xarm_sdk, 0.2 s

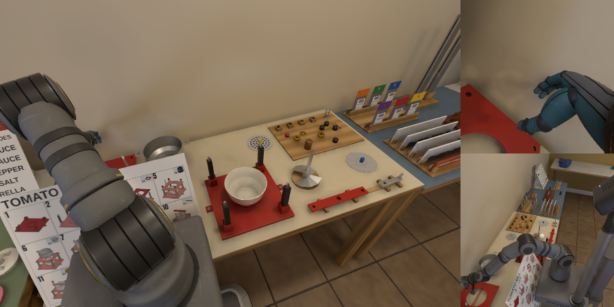R 627 222 889, 30 0 -95, 95 0 30, 53, tips 12 7 105, 18 72 105, 3 73 105. Base. Camera -128 -111 1409, 71 -18 -68, -30 -95 -6
arm.set_servo_cartesian([626.9, 222.2, 888.9, 162.6, -0.1, 90.2])
arm.set_gripper_position(562)
arm.move_thumb(12.3, 6.6, 104.7)
arm.move_index(17.8, 72.3, 105.5)
arm.move_middle(3.4, 72.7, 105.5)
base.move(0.0, 0.0, 0.0)

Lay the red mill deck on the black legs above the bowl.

arm.set_servo_cartesian([627.7, 219.0, 846.5, 162.6, -0.1, 90.2])
arm.set_gripper_position(565)
arm.move_thumb(12.4, 6.4, 104.6)
arm.move_index(17.8, 72.5, 105.5)
arm.move_middle(3.3, 72.7, 105.4)
base.move(0.1, 0.2, 0.0)
